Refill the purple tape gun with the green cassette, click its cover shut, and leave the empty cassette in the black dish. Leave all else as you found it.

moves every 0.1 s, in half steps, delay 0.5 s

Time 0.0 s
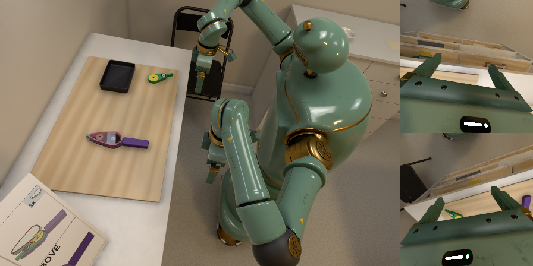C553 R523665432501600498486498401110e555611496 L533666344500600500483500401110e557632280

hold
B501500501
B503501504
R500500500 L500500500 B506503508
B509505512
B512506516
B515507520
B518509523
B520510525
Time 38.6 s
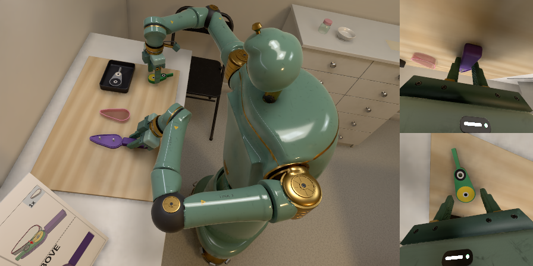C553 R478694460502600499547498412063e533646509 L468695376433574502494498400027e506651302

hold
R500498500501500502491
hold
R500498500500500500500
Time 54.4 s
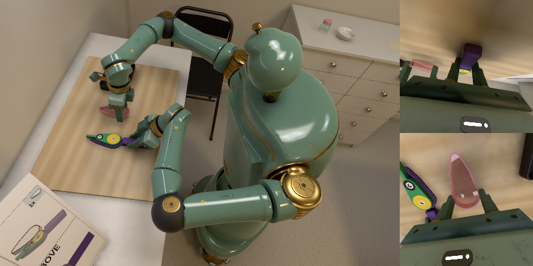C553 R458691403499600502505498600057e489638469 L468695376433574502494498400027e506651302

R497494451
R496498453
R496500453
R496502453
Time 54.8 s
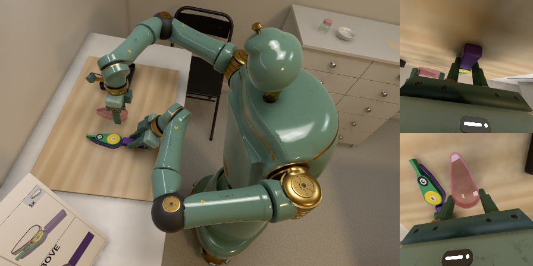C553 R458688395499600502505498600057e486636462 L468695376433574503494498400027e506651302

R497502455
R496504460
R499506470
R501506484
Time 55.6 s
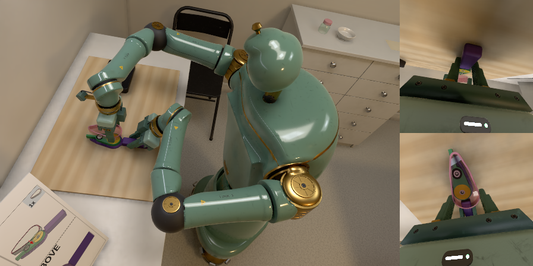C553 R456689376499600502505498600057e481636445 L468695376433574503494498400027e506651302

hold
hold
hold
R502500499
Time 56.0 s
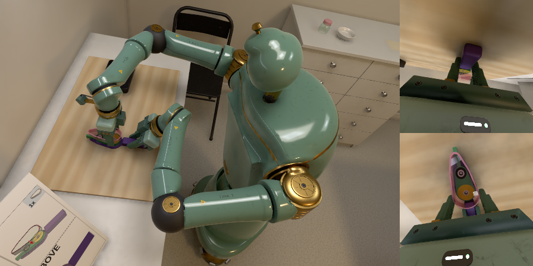C553 R456691375499600502505498600057e481637444 L468695376433574503494498400027e506651302

R504504498
R504506498
R502504499
R502504499
R501504502
R501506502
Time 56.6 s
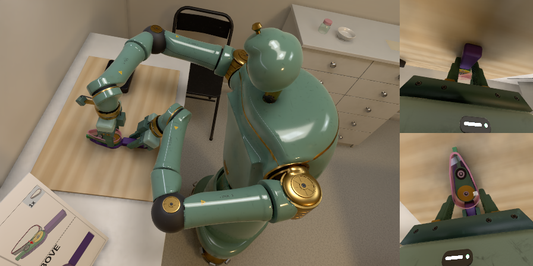C553 R456691375499600502505498600057e481637444 L468695376433574503494498400027e506651302

R501506502
R502506499
R502506499
R500504500
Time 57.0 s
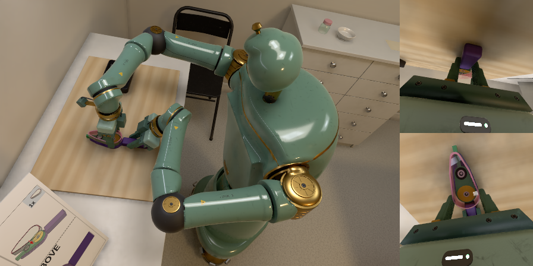C553 R456692375499600502505498600057e481638444 L468695376433574503494498400027e506651302

R501502502
R503502501
hold
R502502499
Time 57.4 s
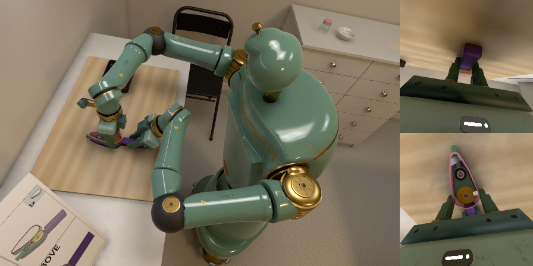C553 R456694375499600502505498600057e481639444 L468695376433574503494498400027e506651302

R502504499
hold
hold
hold
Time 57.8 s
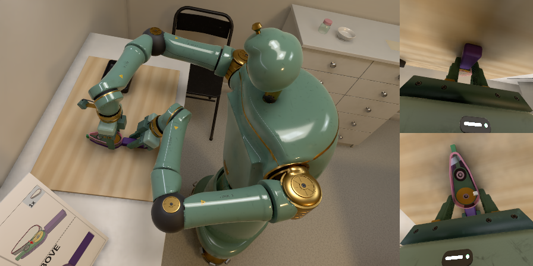C553 R456695375498600502505498600057e481639444 L468695376433574503494498400027e506651302

R500502500
R498502501
hold
R497502499
hold
R500500500
R501502502
R501504502
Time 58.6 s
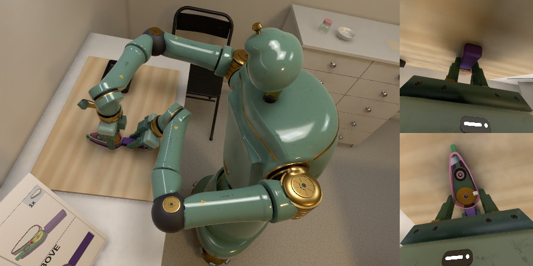C553 R456695375499600502505498600057e481640444 L468695376433574503494498400027e506652302

hold
hold
hold
hold
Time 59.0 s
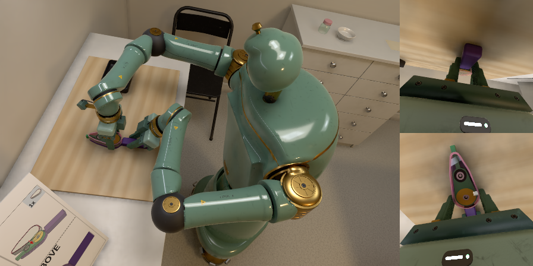C553 R456695375499600502505498600057e481640444 L468695376433574503494498400027e506652302

R501500502
R501496502
hold
R502496499 L502498499500500500500
hold
hold
R500496500
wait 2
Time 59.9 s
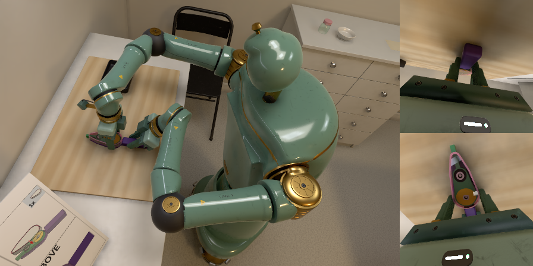C553 R456695375499600502505498600057e481640444 L468695376433574503494498400027e506652302

R502498499
R502500499500500500515
R502500499500500500505
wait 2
R501498502500500500514 L501498502500500500514
L501498502500500500507
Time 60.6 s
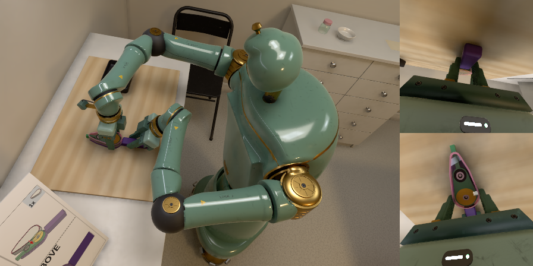C553 R456695375499600502505498600063e481640444 L468695376433574503494498400027e506651302

hold
R502500499 L502500499
L502500499500500500518
R502494499
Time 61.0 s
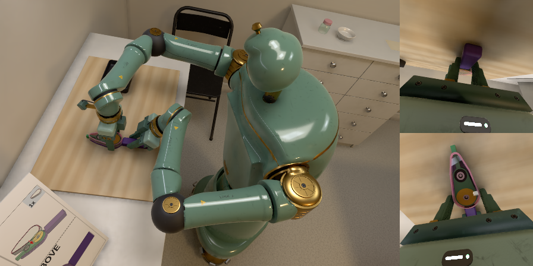C553 R456695375499600502505498600062e481640444 L468695376433574503494498400033e506652302

R500488500500500500506 L502498499500500500503
R500482500 L504492500
R503478501500500500505 L509484500500500500506
R503474501 L516476501
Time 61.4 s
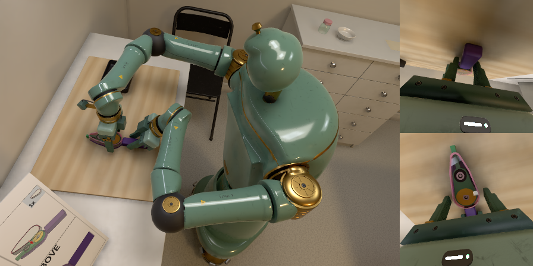C553 R456695375499600502505498600076e481640444 L468695376433574503494498400052e506652302

R500474500500500500503 L524472500500500500507
R500472500 L526470499
R504470500500500500504 L525468497500500500507
R505470502 L524468495
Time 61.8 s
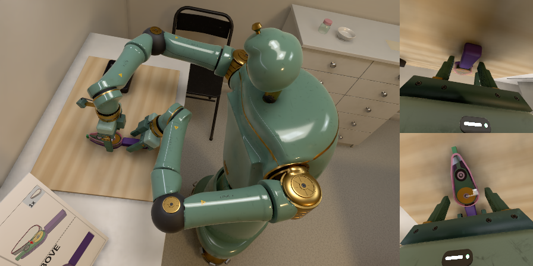C553 R456692375499600502505498600087e481638444 L469693376433574503494498400061e506650302

R504470505500500500503 L527468492499500498506
R505470506 L526470481
R507468510500500500504 L526472470500498496507
R508468512 L526470461500496491500
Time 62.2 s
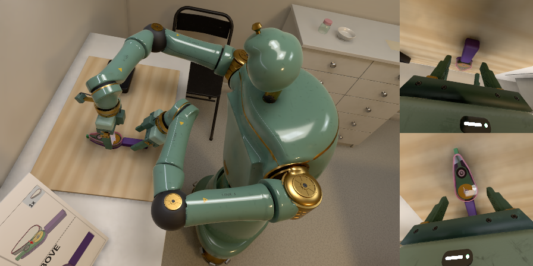C553 R456687375499600502505498600094e481635444 L473688376433574503494498400075e505646302

R508468516500500500503 L525468455499496489507
R509466520 L527470445498496487500e519472451
R512466521500500500503 L527472436498496487507e525476444
R512466521 L528472427499494485500e531478434
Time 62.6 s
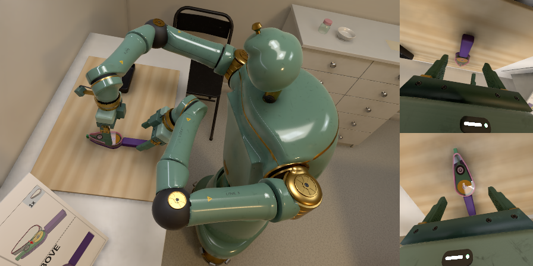C553 R457680377499600502505499600101e482631445 L479681372434575503494498400088e507638298

R514466520 L525472422499494483505
R514468520 L519474427499494483500
R511474519502500499503 L514478436499494485503
R508480516 L512484450499496489500
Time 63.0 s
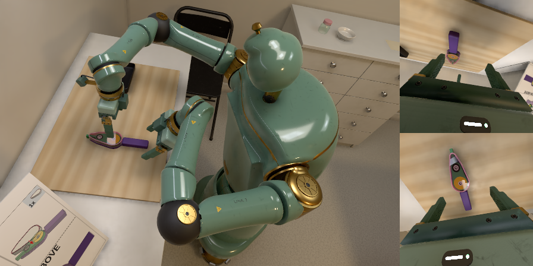C553 R459673381498600501505499600107e484627449 L485675361440580501497499400102e511632288

R508486512 L509488463498496492500
L506494480
R503496501
L502500499500500500500
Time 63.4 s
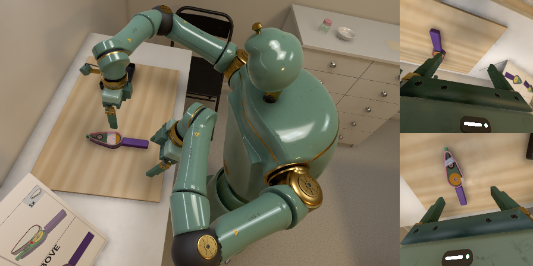C553 R461668384498600501505499600110e485624452 L489670347449586499500499400110e517629277

hold
hold
hold
hold
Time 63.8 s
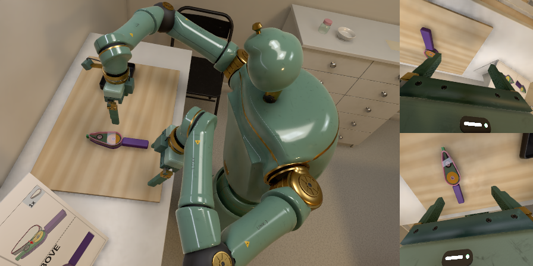C553 R462665386499600502505498600110e487622454 L490668340453588498502498400110e522627270

hold
hold
hold
hold
hold
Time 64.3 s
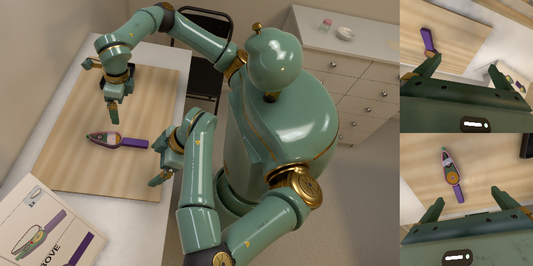C553 R462665386499600502505498600110e487622454 L490668340453588498502499400110e522627270

hold
hold
hold
hold
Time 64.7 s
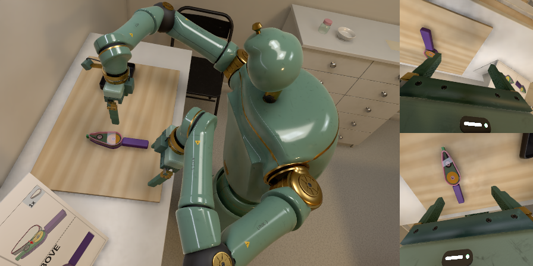C553 R462665386499600502505498600110e487622454 L490668340453588498502499400110e522627270

done
